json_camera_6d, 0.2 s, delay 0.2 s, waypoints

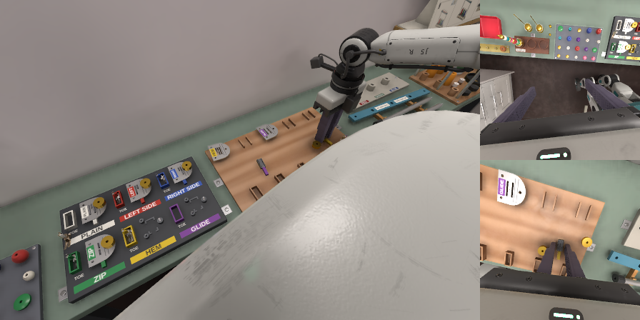R 246 -73 683, 0 61 79, 81 -47 36, 24. L -505 239 72, 0 61 79, 74 -53 41, 128. Base. Head -42 52. Camera 508, 0 -61 -79
{"right": {"position": [0.246, -0.073, 0.683], "rotation": [-0.592, -0.636, 0.494, 0.806, -0.467, 0.365], "gripper": 0.024}, "left": {"position": [-0.505, 0.239, 0.072], "rotation": [-0.672, -0.585, 0.454, 0.740, -0.531, 0.413], "gripper": 0.128}, "base": [0.000, 0.000, 0.000], "head": [-0.735, 0.909]}

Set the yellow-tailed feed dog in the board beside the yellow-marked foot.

{"right": {"position": [0.246, -0.073, 0.683], "rotation": [-0.592, -0.632, 0.499, 0.806, -0.467, 0.365], "gripper": 0.019}, "left": {"position": [-0.505, 0.239, 0.072], "rotation": [-0.672, -0.585, 0.454, 0.740, -0.531, 0.413], "gripper": 0.128}, "base": [0.000, 0.000, -0.001], "head": [-0.732, 0.909]}
